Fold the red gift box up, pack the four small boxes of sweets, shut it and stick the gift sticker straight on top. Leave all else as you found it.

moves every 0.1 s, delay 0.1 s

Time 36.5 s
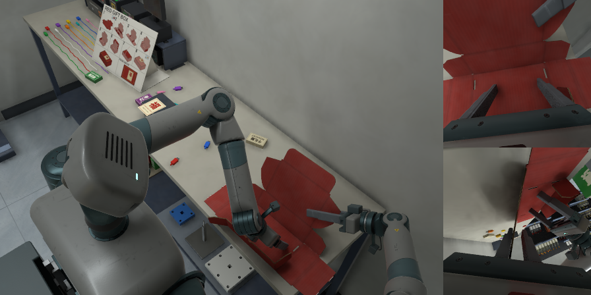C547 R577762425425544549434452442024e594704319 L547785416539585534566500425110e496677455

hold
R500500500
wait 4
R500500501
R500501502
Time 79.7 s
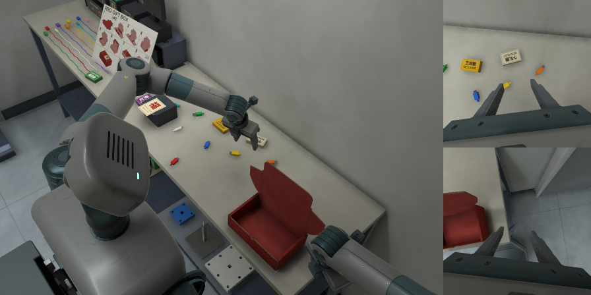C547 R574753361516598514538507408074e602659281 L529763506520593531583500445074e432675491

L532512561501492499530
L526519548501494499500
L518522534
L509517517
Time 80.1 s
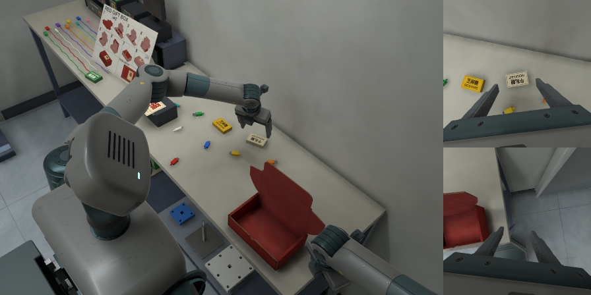C547 R574753361516598514538507408074e602659281 L539767526517593532588501452104e446679487

L503509507
L500502501
hold
hold
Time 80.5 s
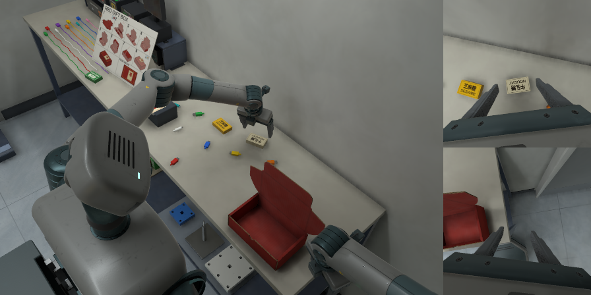C547 R574753361516598514538507408074e602659281 L541771529517593533588500453104e450682485

hold
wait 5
L498498500
hold
hold
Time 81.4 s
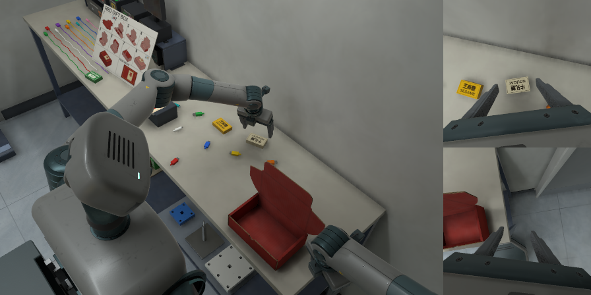C547 R574753361516598514538507408074e602659281 L541771529517593533588500453104e450682485

L499499499
hold
hold
L499508499500500500496
L498518499
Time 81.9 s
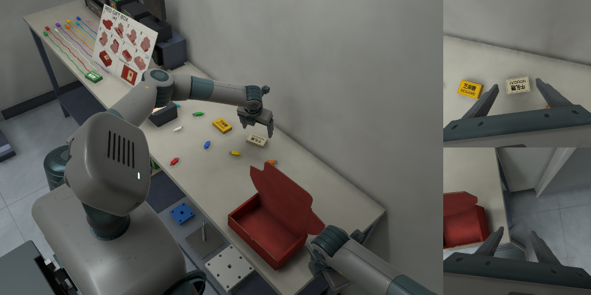C547 R574753361516598514538507408074e602659281 L541771529518593533588500453103e450682485

L498527499
L499529499
L499528499
L499524499
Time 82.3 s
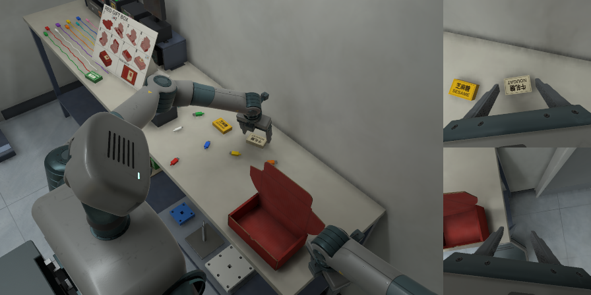C547 R574753361516598514538507408074e602659281 L540780529517593533588500453100e451687484

L499515499
L499507499
hold
L499499499500500500495
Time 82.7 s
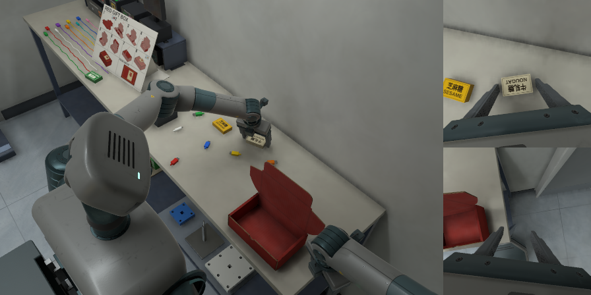C547 R574753361516598514538507408074e602659281 L540786529517593533588500453100e453691483

hold
L499499499500500500495
hold
L499499499500500499495
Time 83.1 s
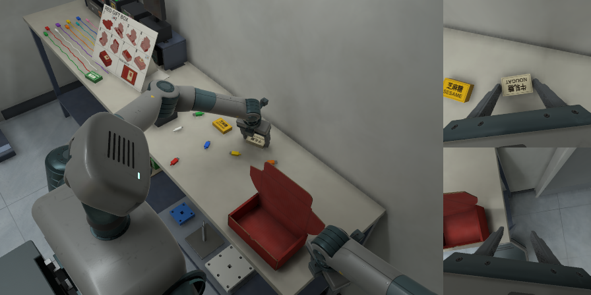C547 R574753361516598514538507408074e602659281 L540786529517593533588500453090e453691483

hold
L499498500500500500495
hold
L499499500500500500495
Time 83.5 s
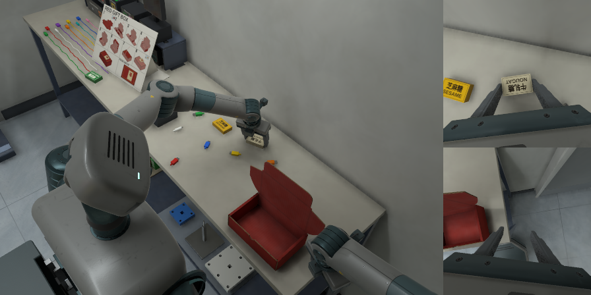C547 R574753361516598514538507408074e602659281 L540786529518593533588500453080e452691483

L499499499
L499499499500500500495
hold
L499499499500500500495
L499499499500500500504
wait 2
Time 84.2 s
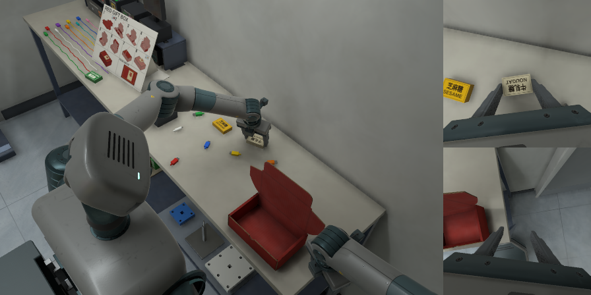C547 R574753361516598514538507408074e602659281 L541785529518593533588500453077e453691483

L497486496
L495472492
L491453485500501499500
L486446475500502500500
L478453459499504500500
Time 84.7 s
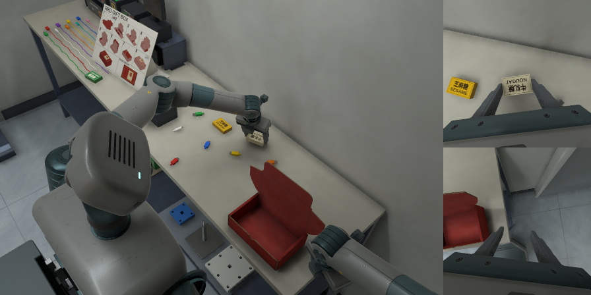C547 R574753361516598514538507408074e602659281 L539778527518593533588500452077e449686485

L471469445499507500500e464477512
L466483436499509500500
L464490432499510500500
L463493431499510501500
